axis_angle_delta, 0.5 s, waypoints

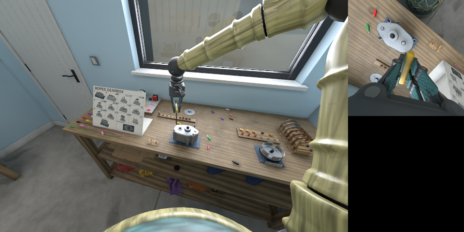R 697 -97 231, 1 0 -100, 8 100 0, 15. Base. Camera 136 -12 617, 78 -10 -62, -13 -99 0

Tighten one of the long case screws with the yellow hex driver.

position: 0.0 -0.1 -0.1; rotation: 0.00 0.00 1.00 64.3; gripper: 0.0
base: 0.0 0.0 0.0
